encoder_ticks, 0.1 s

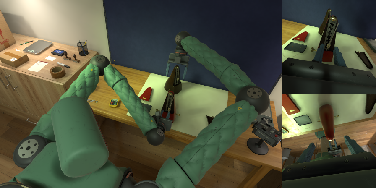R joints 114 34 -104 85 128 -108 51, 780 -165 301, -42 -1 -91, 2 -100 0, 90. L joints 101 4 -107 128 24 -116 119, 593 -169 161, 98 2 -21, 2 -100 -1, 28. Torso joints 497. Base. Camera -136 -300 999, 68 26 -69, 36 -93 0
3348,2433,864,3016,3510,820,2631,90,3199,2092,826,3508,2316,724,3404,28,497,0,0,2048

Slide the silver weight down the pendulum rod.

done
